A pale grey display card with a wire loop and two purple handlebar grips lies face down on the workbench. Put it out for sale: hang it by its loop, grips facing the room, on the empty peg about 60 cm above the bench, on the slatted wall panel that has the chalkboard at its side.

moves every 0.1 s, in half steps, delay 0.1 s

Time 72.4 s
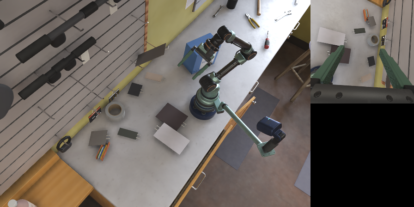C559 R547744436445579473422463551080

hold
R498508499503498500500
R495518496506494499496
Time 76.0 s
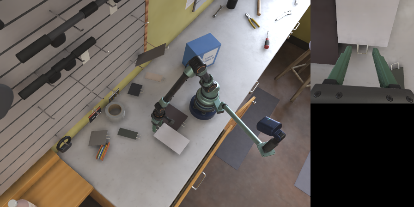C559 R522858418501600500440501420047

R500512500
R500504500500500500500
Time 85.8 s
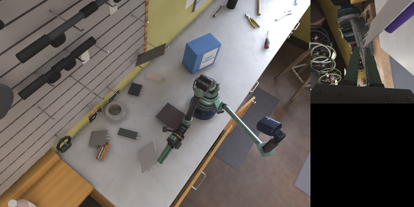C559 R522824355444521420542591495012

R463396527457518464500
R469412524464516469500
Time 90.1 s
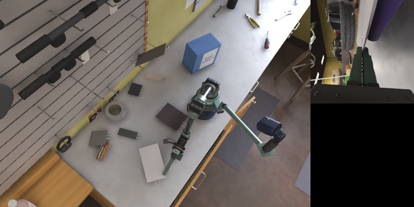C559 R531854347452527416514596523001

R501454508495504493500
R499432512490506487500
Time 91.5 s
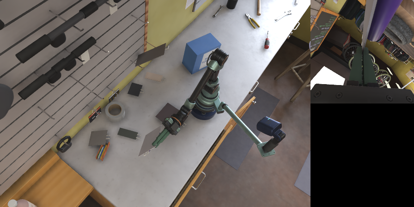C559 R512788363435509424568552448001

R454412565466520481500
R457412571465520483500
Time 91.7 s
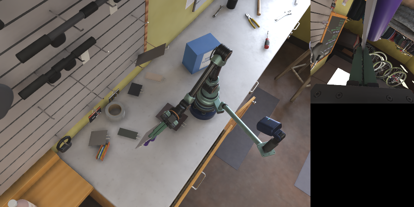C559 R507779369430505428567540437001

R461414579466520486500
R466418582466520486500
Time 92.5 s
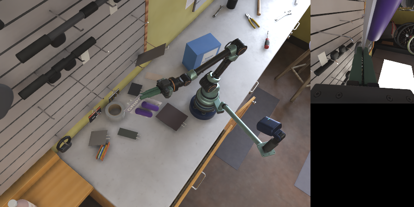C559 R494745402413489451550488414001

R480456545480510497500
R487472530487506497500
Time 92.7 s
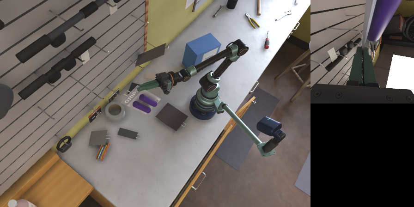C559 R491739408411487456546479414001

R493486515
R498494506497502500500
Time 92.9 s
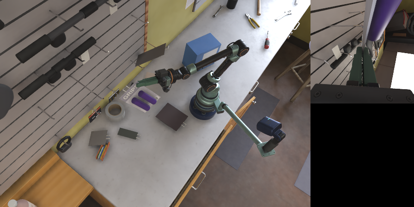C559 R490737410410486458544475414001

hold
hold
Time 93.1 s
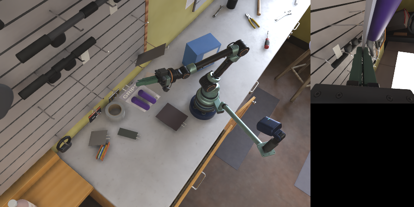C559 R490736411410486458544475414001

R496498505496502502500
R494492511493502505500
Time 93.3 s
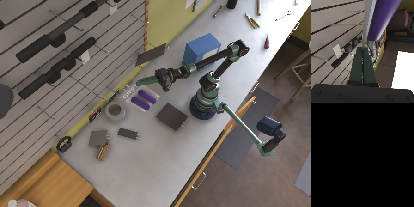C559 R490736411410485459544475414001

R491484521490504513500
R489476530485506519500
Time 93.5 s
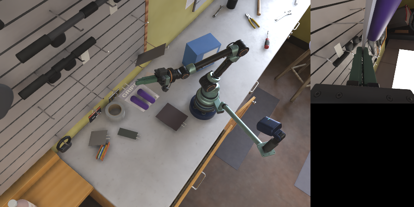C559 R489735412410482460544473414001

R486468540480508525500
R483464548479510530500
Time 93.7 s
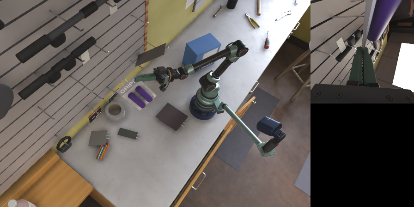C559 R488732416411472464544472415001

R478464551481510531500
R473464550481510531500
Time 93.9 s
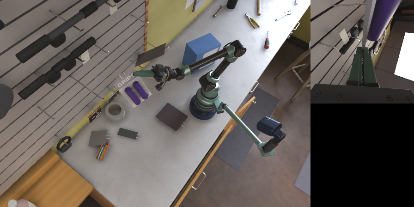C559 R486729421414460469544470415001

R469466546482508529500
R467468545485508526500
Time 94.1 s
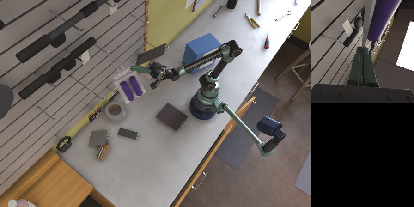C559 R483725426418449475544469416001

R468472541487508523500
R472478532490506520500
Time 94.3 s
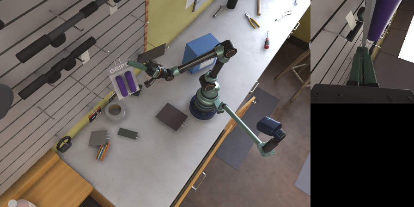C559 R479722430422440480545469416001

R480484522493504515500
R488490516495502509500
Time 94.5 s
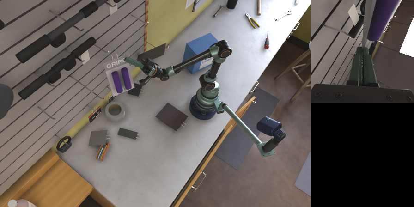C559 R476720433426435483546470416001

R495494509
hold
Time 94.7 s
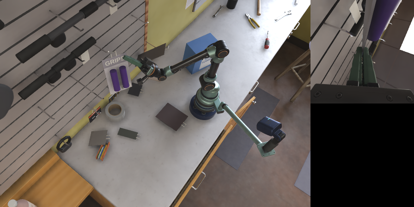C559 R475719434428433485546470416001

hold
R499500502
hold
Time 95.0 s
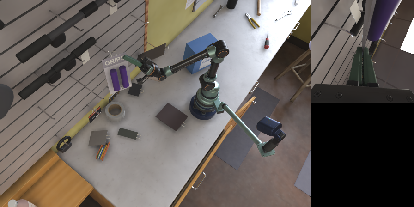C559 R475719434428433485546470416001

hold
hold
R498498503
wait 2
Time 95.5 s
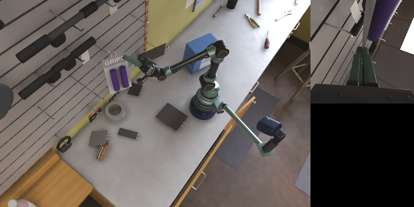C559 R475719434428433485546470416001

hold
R491500508499502502500
R483502515499504502500
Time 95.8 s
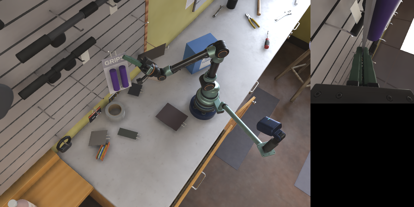C559 R475719434427433485546470416001

R477506520499506502500
R475508521
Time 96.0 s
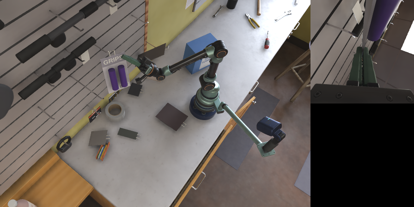C559 R473720435428433486545470416001

R477510520498504499500
R480514515498504499500
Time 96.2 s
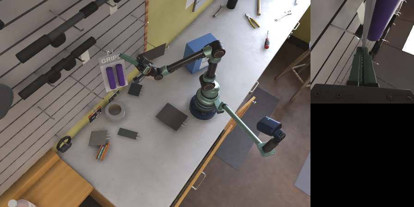C559 R471721437428432487543470415001

R483518515500504500500
R483518515502506501500
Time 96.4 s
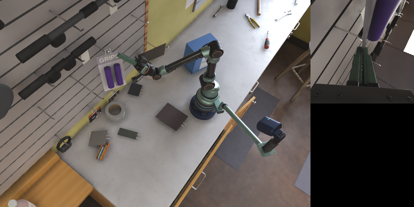C559 R469722439427433488542469415001

R483512512508512503500
R484506510515518507500
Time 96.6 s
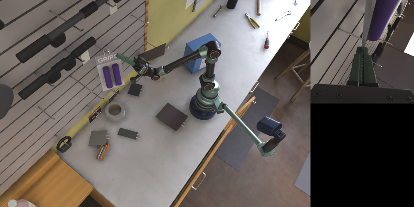C559 R467724440427433489540470414001

R487504510519524508500
R488504509521524509500
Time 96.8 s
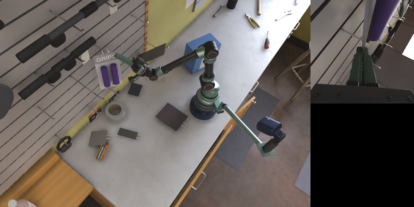C559 R465725441428432490536476410001

R491506505518520506500
R493506505512514504500
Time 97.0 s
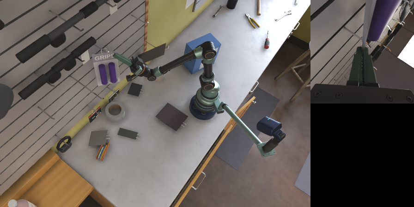C559 R464726442429430491528484405001

R498504503506508502500
R499502502
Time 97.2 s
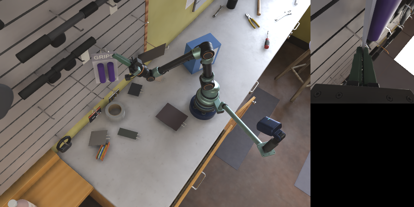C559 R463727442430430491523490403001

hold
hold
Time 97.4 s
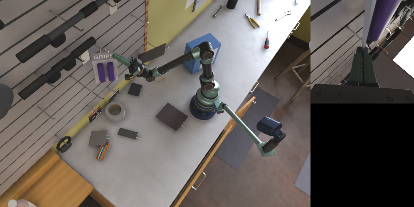C559 R463727442430430491522491403001

R500502500
R500506500500500500527
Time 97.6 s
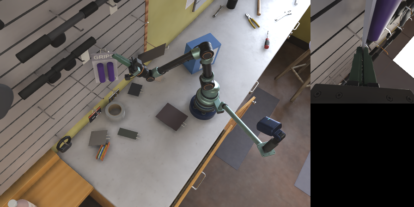C559 R463727442430430491522491403001

R500506500
hold
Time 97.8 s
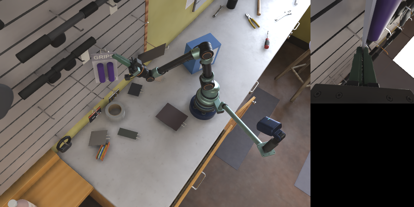C559 R463727442430430491522491403013

hold
R499502502
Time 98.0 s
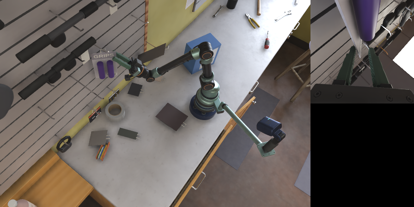C559 R463728442430430491522491403028

R501508506
R503516512500502500500
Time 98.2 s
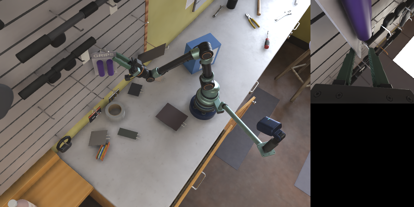C559 R463728442430430491522491403028

R502528520500504500500
R499532524500506500500
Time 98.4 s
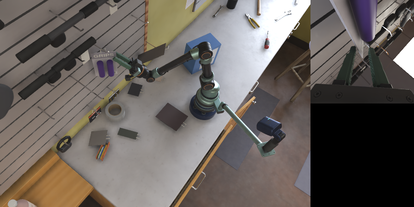C559 R464730444429430492521491403028

R493522528500506500500
R488510529500506500500
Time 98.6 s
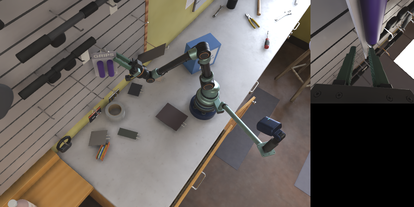C559 R463734447429430493519491402028

R485504526500506500500
R480502525500506500500
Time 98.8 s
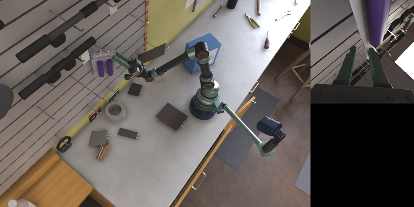C559 R462734449429430495516491402028

R479500524500506500500
R479498524
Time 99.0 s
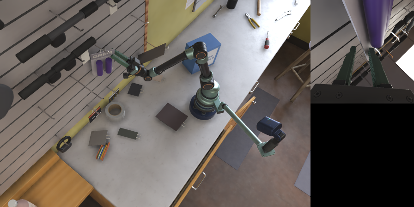C559 R460734452429429496514491401028

R480500522500504500500
R482500519500504500500
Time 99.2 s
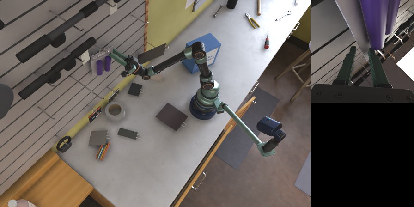C559 R457734454429429497513491401028

R489500514
hold
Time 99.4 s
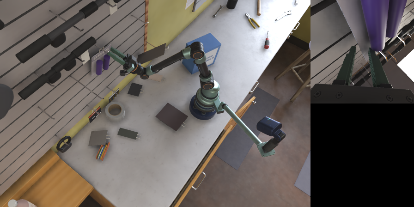C559 R456734456429429498512491401028

hold
hold
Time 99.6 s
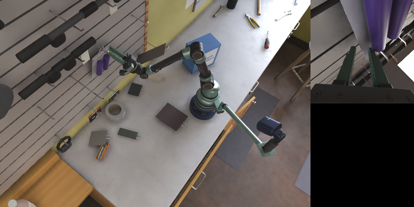C559 R455734456429429499511491401028

hold
hold
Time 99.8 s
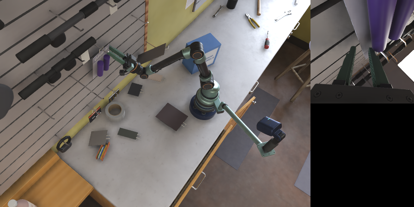C559 R456734456429429499511491401028

hold
R507502501500500497500
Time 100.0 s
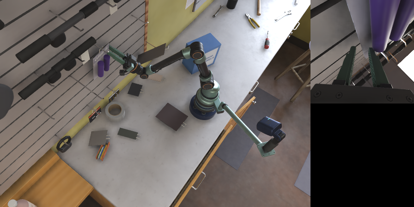C559 R456734456429429499511491401028

R520502498501500493508
R539502492501498483500
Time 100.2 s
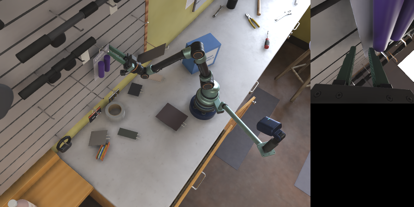C559 R457735456428430499511490401028

R554504486501496476525
R564506477501494470500
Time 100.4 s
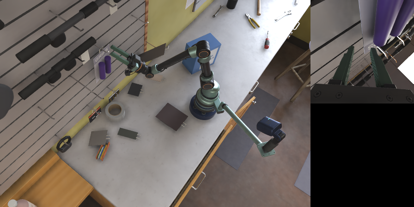C559 R461735455423436498511490401051

R566506471502492466518
R570506466502492461500
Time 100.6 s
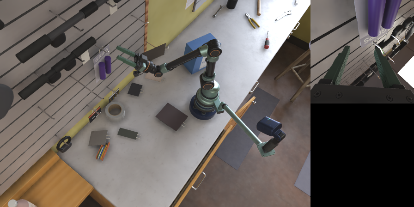C559 R468735453416445496512489401069

R570508463502490461507
R556508470504492470500
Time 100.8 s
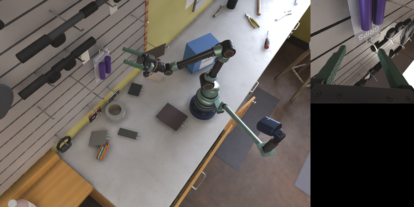C559 R476736449410458493514488402080

R539504480503494480500
R520502488501496488500
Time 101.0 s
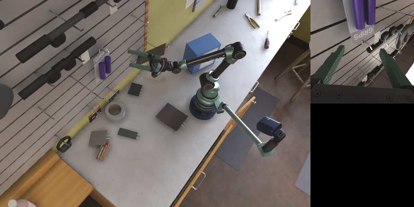C559 R481737447406467490515488402080

hold
hold
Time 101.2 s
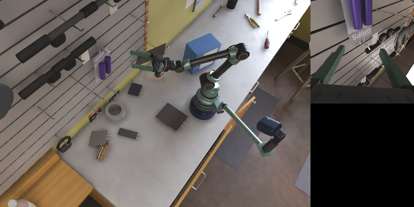C559 R483737446405471489516487402080

R500498500
hold
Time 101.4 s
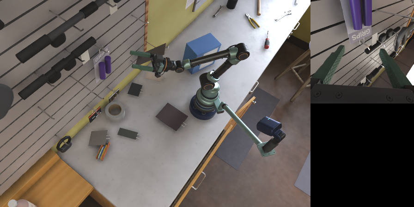C559 R483737446405471488516487402080

hold
hold
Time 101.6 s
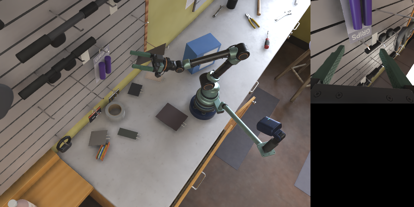C559 R483737446405471488516487402080

hold
hold
